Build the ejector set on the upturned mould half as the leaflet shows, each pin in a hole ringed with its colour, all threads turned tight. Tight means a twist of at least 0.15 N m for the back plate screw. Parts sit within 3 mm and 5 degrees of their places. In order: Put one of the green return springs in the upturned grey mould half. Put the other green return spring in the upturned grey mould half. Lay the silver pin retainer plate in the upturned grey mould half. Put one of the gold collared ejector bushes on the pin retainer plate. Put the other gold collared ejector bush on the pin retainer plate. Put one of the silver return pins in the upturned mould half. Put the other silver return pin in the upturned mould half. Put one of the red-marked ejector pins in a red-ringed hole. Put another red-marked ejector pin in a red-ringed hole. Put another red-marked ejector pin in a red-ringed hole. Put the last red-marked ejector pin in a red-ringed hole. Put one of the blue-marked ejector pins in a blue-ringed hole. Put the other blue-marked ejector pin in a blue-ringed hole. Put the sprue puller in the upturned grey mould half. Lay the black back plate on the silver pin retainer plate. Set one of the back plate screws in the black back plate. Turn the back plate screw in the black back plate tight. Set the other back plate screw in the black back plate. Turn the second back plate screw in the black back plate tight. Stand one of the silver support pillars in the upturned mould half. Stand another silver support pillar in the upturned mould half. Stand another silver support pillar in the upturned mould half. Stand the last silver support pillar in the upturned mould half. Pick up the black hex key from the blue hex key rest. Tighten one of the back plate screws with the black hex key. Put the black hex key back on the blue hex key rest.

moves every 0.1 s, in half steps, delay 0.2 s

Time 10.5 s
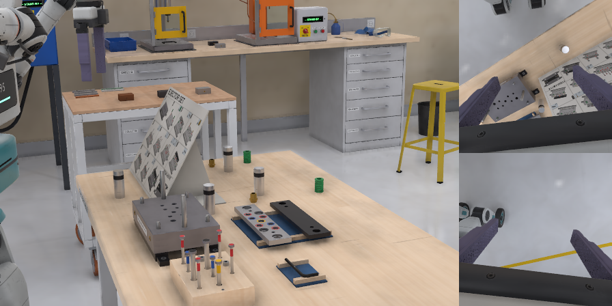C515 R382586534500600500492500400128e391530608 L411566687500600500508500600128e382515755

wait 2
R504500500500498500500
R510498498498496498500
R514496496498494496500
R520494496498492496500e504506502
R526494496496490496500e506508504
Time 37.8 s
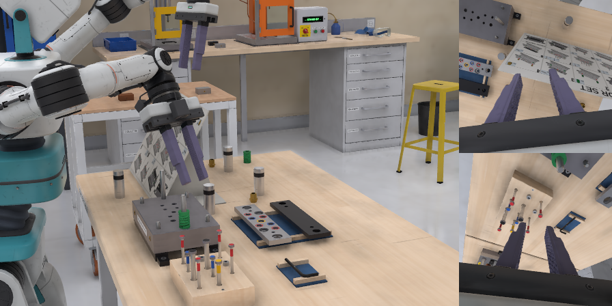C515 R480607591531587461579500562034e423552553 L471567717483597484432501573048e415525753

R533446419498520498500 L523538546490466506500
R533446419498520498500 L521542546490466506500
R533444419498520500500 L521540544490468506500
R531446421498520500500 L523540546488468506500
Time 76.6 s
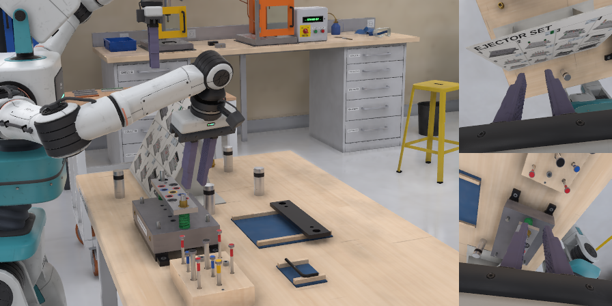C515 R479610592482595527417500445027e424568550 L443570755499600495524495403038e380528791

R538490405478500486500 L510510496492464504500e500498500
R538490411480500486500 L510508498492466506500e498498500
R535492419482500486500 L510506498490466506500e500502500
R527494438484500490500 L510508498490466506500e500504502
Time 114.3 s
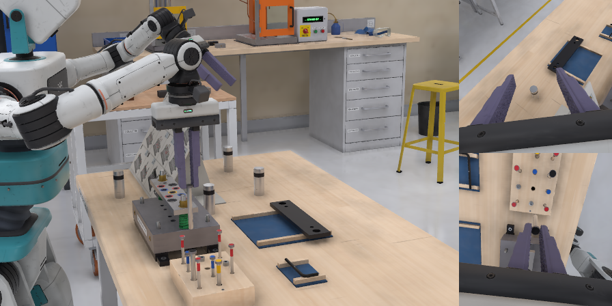C515 R474607587500600500405500469015e415564548 L496579719568564464453500412072e408568796

R446470585e512472516
R444470585e514464522
R446470585e514458526
R452470589e523460534
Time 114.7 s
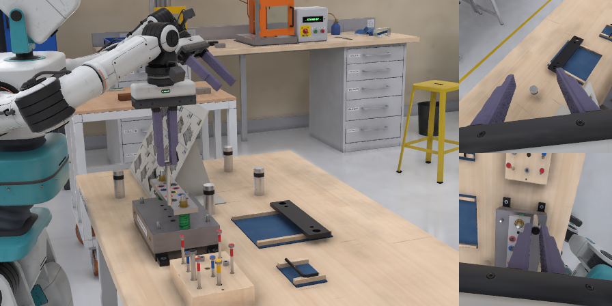C515 R460600608500600499405500469015e417555551 L496579719568564464453500412072e408568796

R462472591e533464545
R482478596e541468557
R504486600e547472571
R526494600
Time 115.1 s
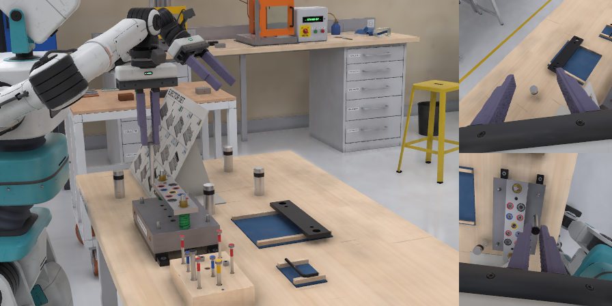C515 R452594625500600500405500469015e421548558 L496579719568564464453500412072e408568796

R540504593
R539528577
R531550557
R519554532
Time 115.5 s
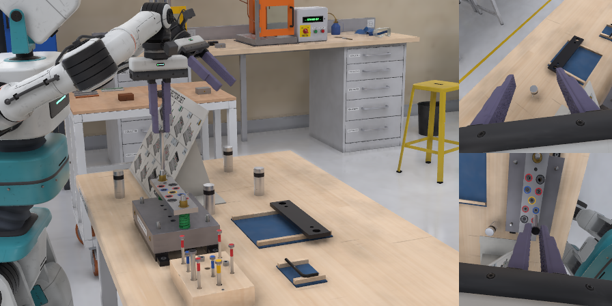C515 R458594647499600500405499469015e432543576 L496579719568564464453500411072e408568796

R508544510
R502524500
hold
R500502500
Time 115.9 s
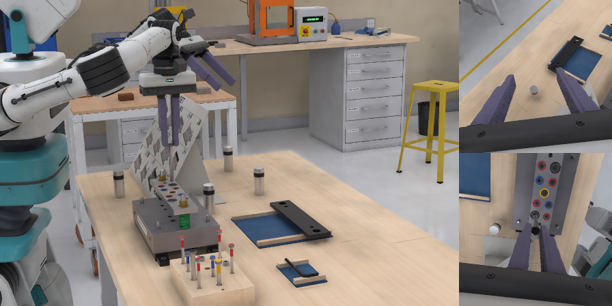C515 R461605653499600500405500469015e437547583 L496579719568564464453500412072e408568796

hold
hold
hold
R500508500
R500518500
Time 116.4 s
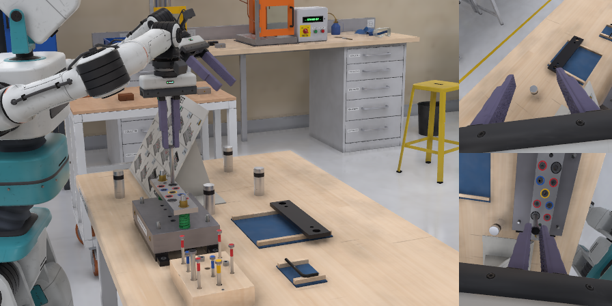C515 R461605653500600500405500469015e437548582 L496579719568564464453500412072e408568796

R500522500
R500524500
R500534500
R500544500e504514498
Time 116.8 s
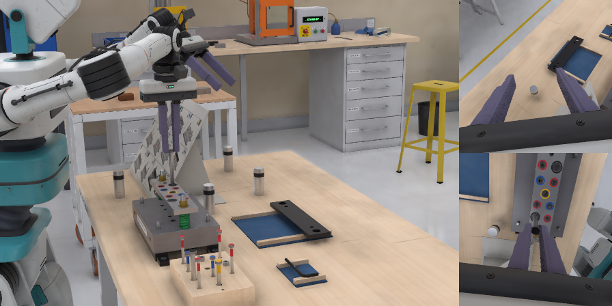C515 R461608653499600500405500469015e438550582 L496579719568564464453500412072e408568796

R500542500
R500536500
R500542498
R500546498
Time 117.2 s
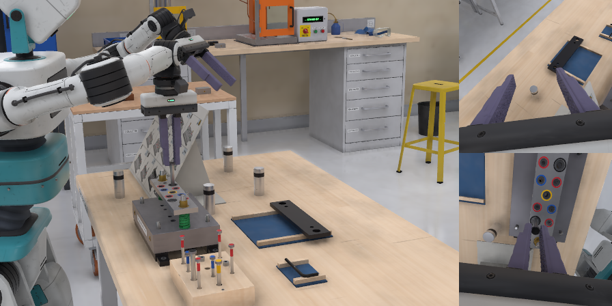C515 R461618653499600500405500469015e439554581 L496579719568564464453500412072e408568796

R500540500
R500528500
R500514500
hold
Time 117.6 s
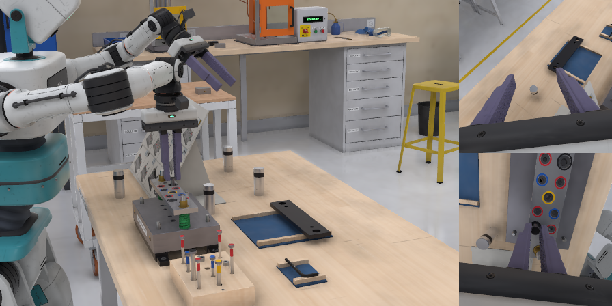C515 R461626653500600500405500469015e439557581 L496579719568564464453500412072e408568796

hold
R500498500500500500510
hold
hold
R500500500
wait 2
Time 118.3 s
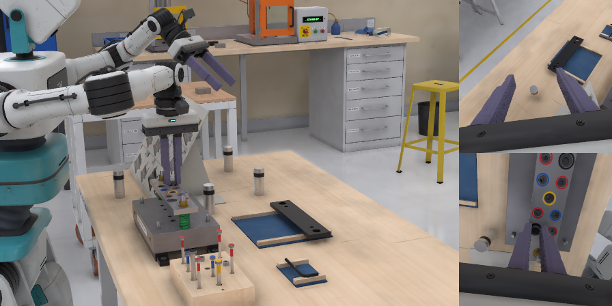C515 R461628653499600500405500469015e439558581 L496579719568564464453500412072e408568796

R500496500
R500478498
R502458492
R505454466
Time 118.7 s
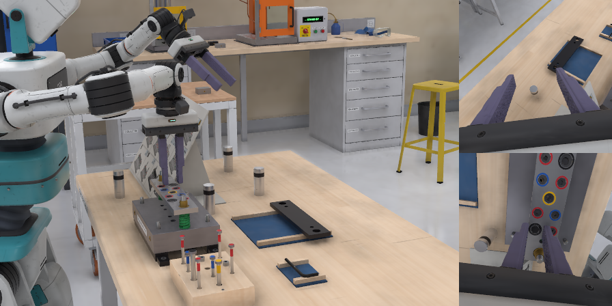C515 R461628653499600500405500469025e439558581 L496579719568564464453500412072e408568796

R511460436
R514478416
R516494406500498500503e461504435
R516500404e457504437
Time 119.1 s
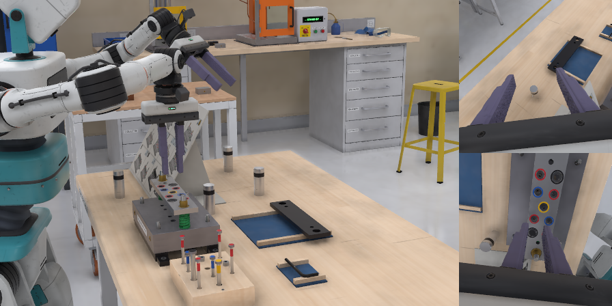C515 R463618645500600500405500469025e436555575 L496579719568564464453500412072e408568796

R516500404
R516502402
R518502402498500500504
R518502404
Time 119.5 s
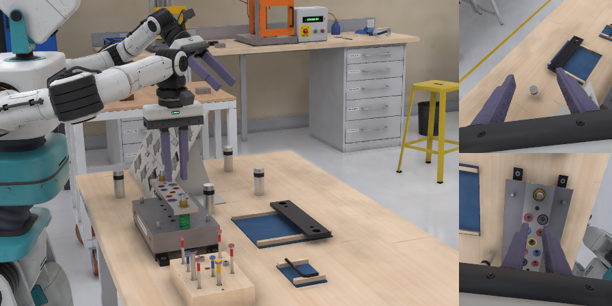C515 R467618621500600501405500468025e424558557 L496579719568564464453500412072e408568796

R516502404
R516500402
R516500402
R516500404e466500477
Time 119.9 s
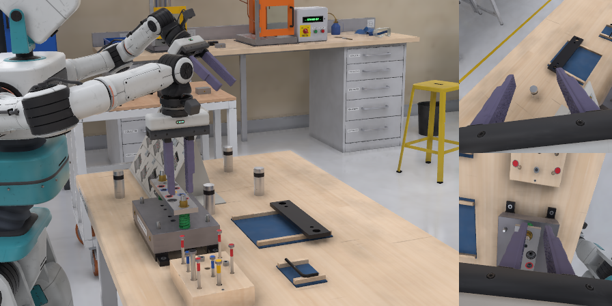C515 R470618602500600501405500468029e417560550 L496579719568564464453500412072e408568796

R518500404
R518500404
R516504406
R514516414
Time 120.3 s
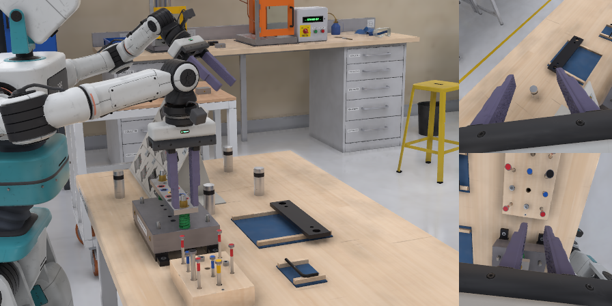C515 R474618580500600501405500468029e409562544 L496579719568564464453500412072e408568796

R513530428
R507536456
R504536484
R502522498
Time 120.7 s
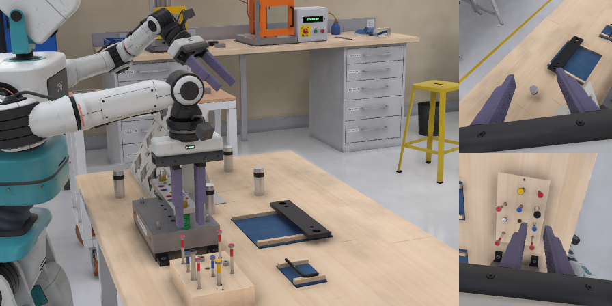C515 R478623560500600501405500468029e406565542 L496579719568564464453500412072e408568796

hold
hold
hold
R500514500
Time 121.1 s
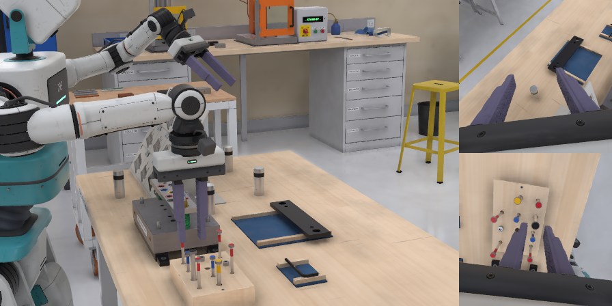C515 R478627559500600500405500468029e406566542 L496579719568564464453500412072e408568796

R500528500
R500532500
R498528500500500498500
hold
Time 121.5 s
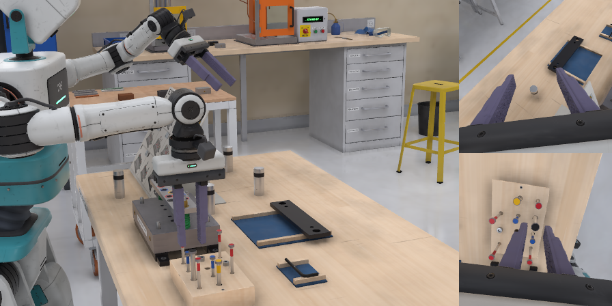C515 R478630559500600500405500468029e406567541 L496579719568564464453500412072e408568796

R500504502
hold
R500500500500502500471
hold
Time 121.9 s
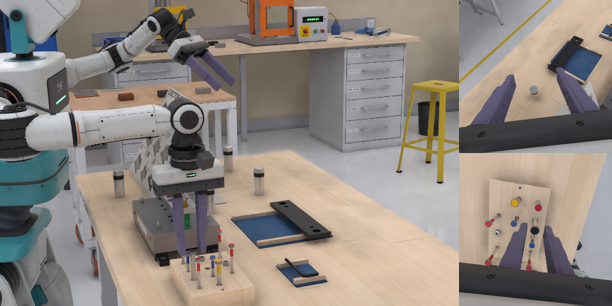C515 R478633559501600500405501468029e405568541 L496579719568564464453500412072e408568796

hold
hold
hold
hold
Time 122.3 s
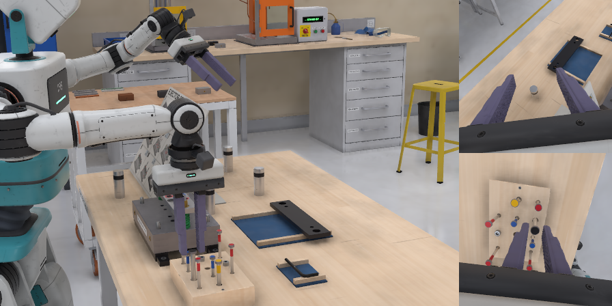C515 R478633559501600500405501469015e405568541 L496579719568564464453500412072e408568796

R500488500
R500466500
R500446502
R500434502
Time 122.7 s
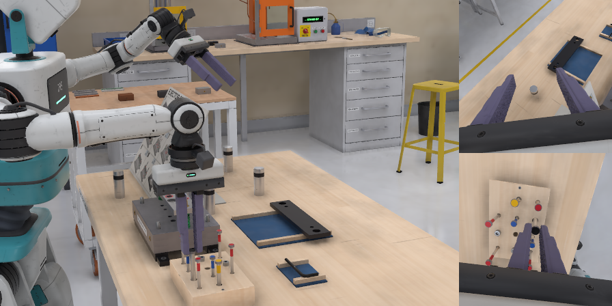C515 R478632559501600500405501469015e405568541 L496579719568564464453500412072e408568796

R498428510e510472508
R495420528e510468510
R489424550e512468512
R483436572e516474514
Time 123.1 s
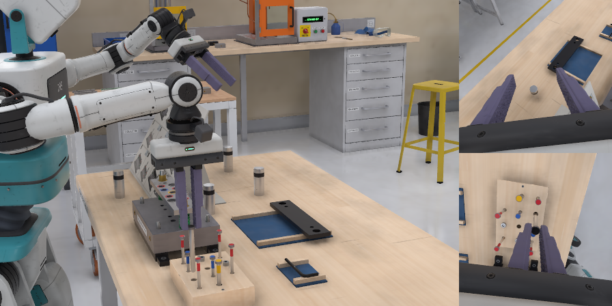C515 R478616561501600500405501469015e406562542 L496579718568564464453500412072e408568796

R480444584
R480446586
R480452588500500502500
R480460592
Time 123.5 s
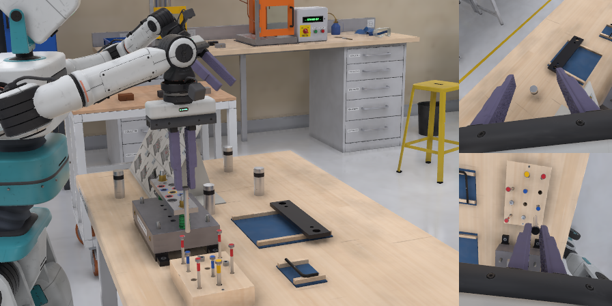C515 R474603575501600500405501469015e409557545 L496579719568564464453500412072e408568796

R478470596e527470530
R478478598e521458532
R478488600e523462534
R478496600e529474537
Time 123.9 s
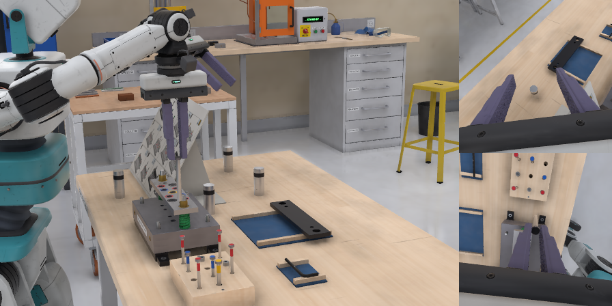C515 R470594595500600499405500469015e415551551 L496579719568564464453500412072e408568796

R480516590
R483542576
R489554550
R494550522
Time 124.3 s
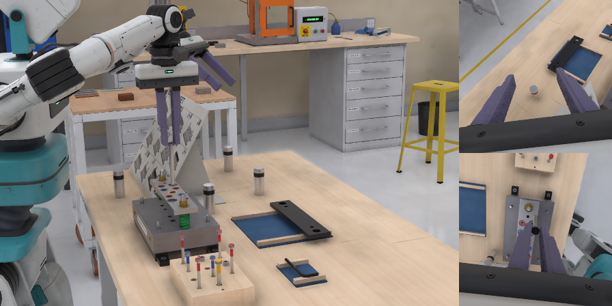C515 R464594617500600499405500469015e421545559 L496579719568564464453500412072e408568796

R498534506
R500514500
hold
hold
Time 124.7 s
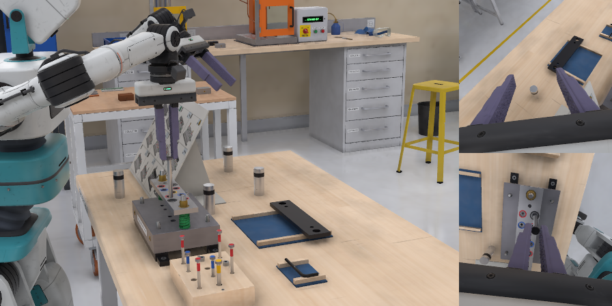C515 R463604624500600499405500469015e424548561 L496579719568564464453500412072e408568796

R502498500
R504500498
R504508500
R500516500
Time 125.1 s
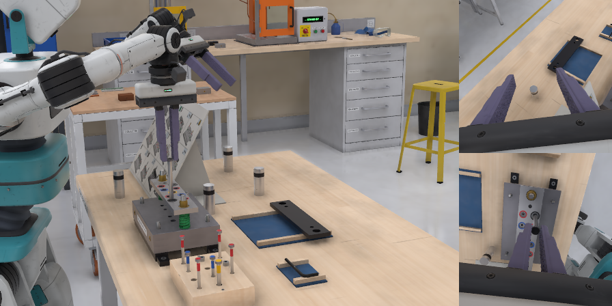C515 R463605624500600500405500469015e424548561 L496579719568564464453500412072e408568796

R500518500
R500520500
R500526500
R500530500
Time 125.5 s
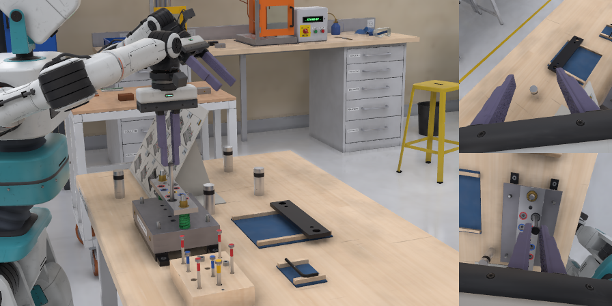C515 R463608624500600500405500469015e424550561 L496579719568564464453500412072e408568796

R500534498e500508496
R500538498
R500536500
R500532500
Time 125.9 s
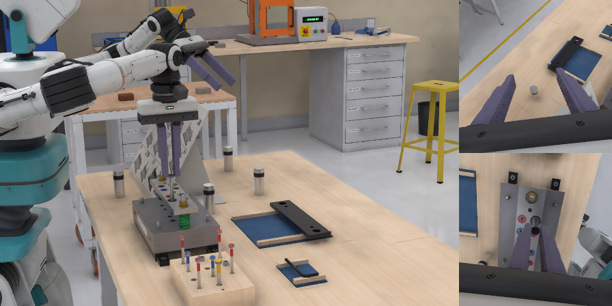C515 R463616624500600499405500469015e425553560 L496579719568564464453500412072e408568796

R500536500
R500540500
R500534500
R500522500
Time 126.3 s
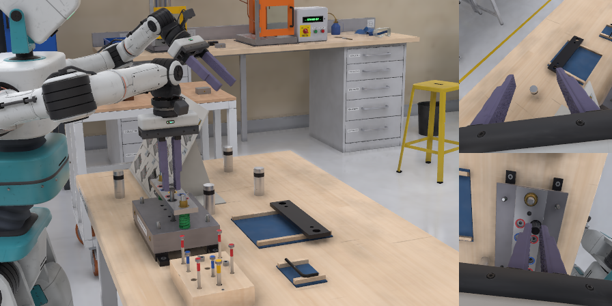C515 R463624624500600500405500469015e425555559 L496579719568564464453500412072e408568796

R500510500
hold
R500500500
hold
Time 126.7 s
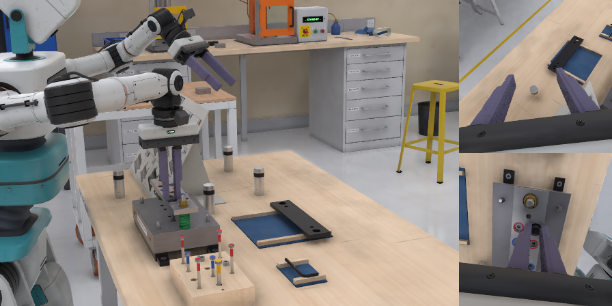C515 R463628624500600500405500469015e426558559 L496579719568564464453500412072e408568796

R500500500500500500510
hold
hold
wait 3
R500496500
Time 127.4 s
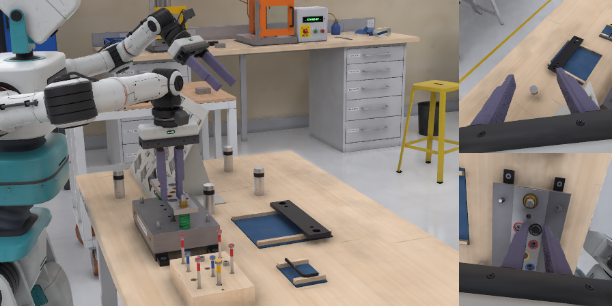C515 R463628624500600500405500469025e426558559 L496579719568564464453500412072e408568796

R500478500
R502458494
R504442476
R507438454e472478479
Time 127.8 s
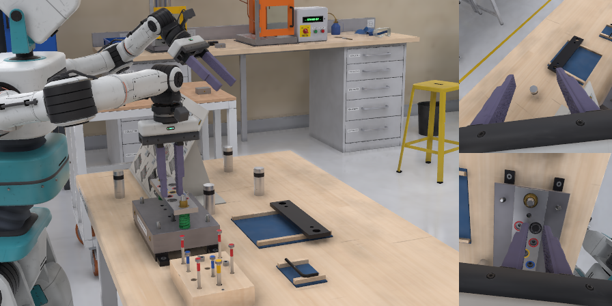C515 R463625624500600500405500469025e426557559 L496579719568564464453500412072e408568796

R513458428e461488467
R516484412500498500500
R518502406
R518510404
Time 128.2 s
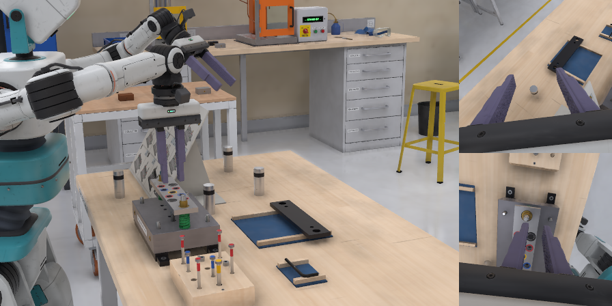C515 R466614609501600500405501468025e417554552 L496579719568564464453500412072e408568796

R516512404
R516516408
R515530420
R511544434
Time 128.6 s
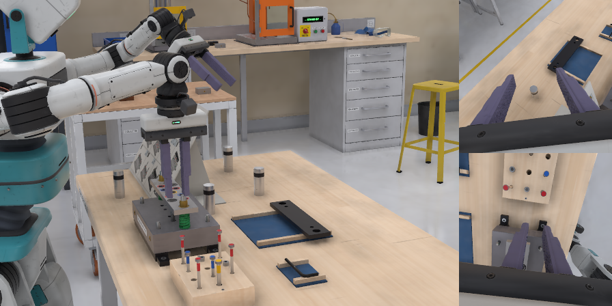C515 R470616588500600500405501468025e409559544 L496579719568564464453500412072e408568796

R507544462500500500500
R504538486
R502522498
hold
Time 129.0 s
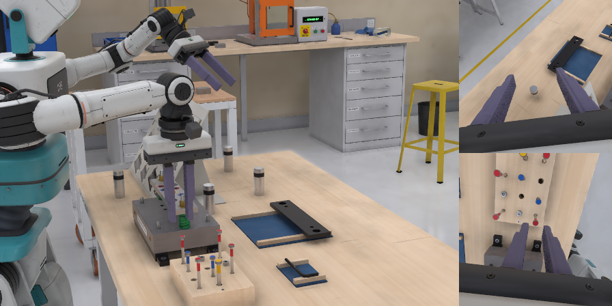C515 R472626578500600501405500468025e406563542 L496579719568564464453500412072e408568796

hold
hold
hold
R500514500e498494500
R500528500e500500500
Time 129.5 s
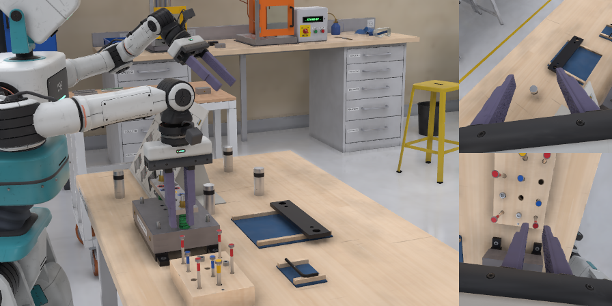C515 R472627578500600500405500468025e406564542 L496579719568564464453500412072e408568796

R500532502498500500500
R498528502
R498516500
hold
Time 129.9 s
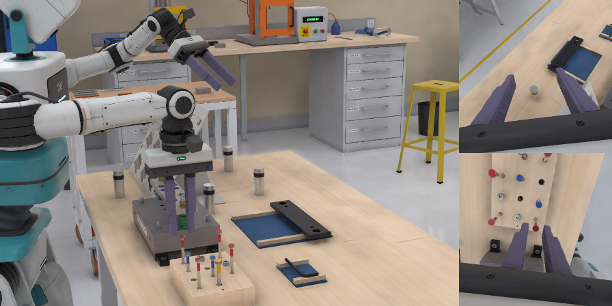C515 R472632578500600500405500468025e406564542 L496579719568564464453500412072e408568796

hold
R500500500500502500475
hold
hold
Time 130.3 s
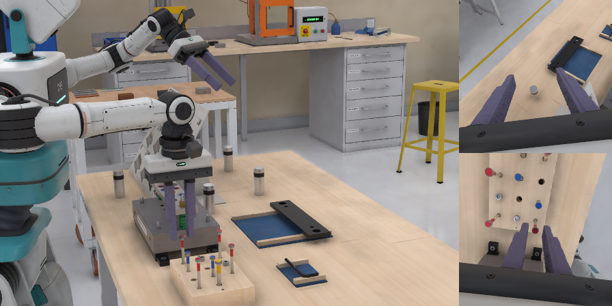C515 R472633578500600499405500468025e406565542 L496579719568564464453500412072e408568796

hold
hold
hold
R500496500
R500478500
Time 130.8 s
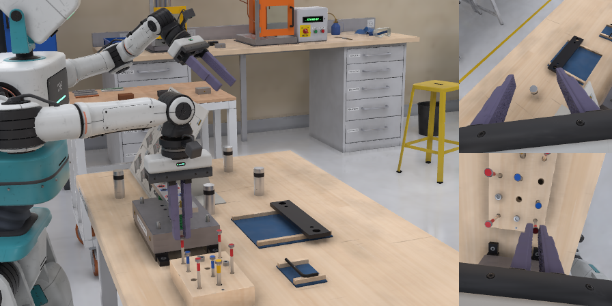C515 R472633578500600499405500469011e406565542 L496579719568564464453500412072e408568796

R502456500
R500442500
R500434504
R496428516
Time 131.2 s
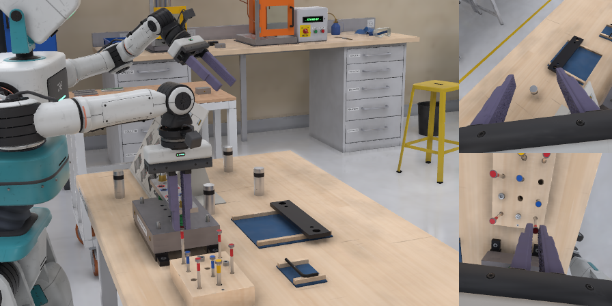C515 R472627578500600500405500469011e406563542 L496579719568564464453500412072e408568796

R491424534500500502500
R485432558e520466520
R483444576e524466524
R480452584e527466528
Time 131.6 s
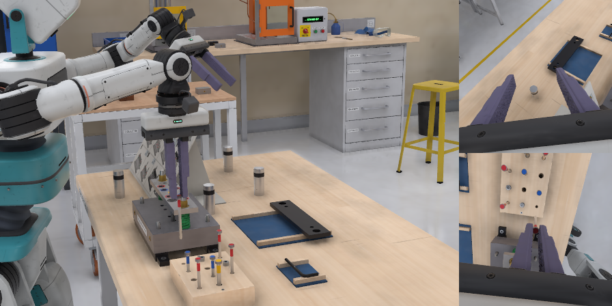C515 R471611584500600500405500469011e408559544 L496579719568564464453500412072e408568796

R480454586
R478458588
R478462590
R480468592
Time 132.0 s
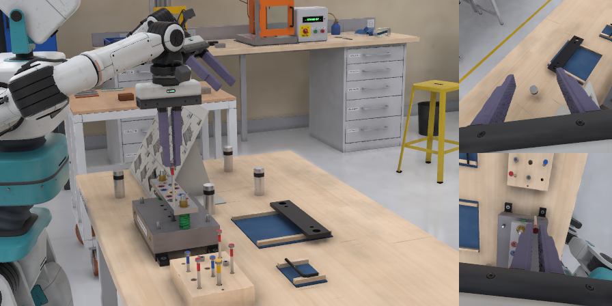C515 R466600603500600499405500469011e414551550 L496579719568564464453500412072e408568796

R480476594
R478486596e531470549
R476492596e531470555
R476498596e531476559
